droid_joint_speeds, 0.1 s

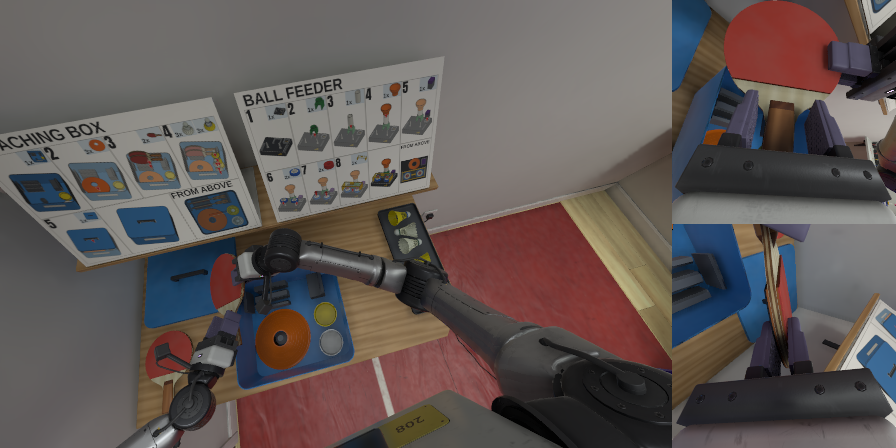R joints 29 5 -56 97 49 -61 61, 416 163 1122, 7 77 -63, 0 64 77, 12. L joints 6 65 -69 129 -57 -43 -36, 332 227 1091, 86 -38 -34, -8 -76 64, 52. Torso joints 619. Base. Head -21 67. Camera 215 -21 1744, 37 -14 -92, -35 -94 0

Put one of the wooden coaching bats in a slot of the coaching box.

[0.00, 0.00, 0.00, 0.00, 0.00, 0.00, 0.00, 0.93, -0.19, 0.19, 0.00, 0.16, -0.22, -0.09, 0.15, 0.45, 0.000, 0.000, 0.000, 0.00, 0.00, 0.00]
